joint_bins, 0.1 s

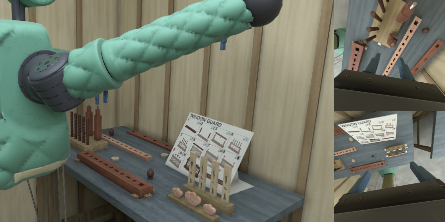R joints 126 47 -102 104 -63 98 -123, 707 -216 624, 0 0 -100, 0 -100 0, 110. L joints 106 77 -113 109 91 -82 -46, 675 532 271, -1 0 -100, 98 22 -1, 50. Torso joints 774. Base. Camera -319 -1099 666, 66 72 -22, 74 -67 5

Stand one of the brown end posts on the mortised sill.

128 128 128 128 128 128 128 255 123 129 127 125 126 133 113 115 128 128 128 128
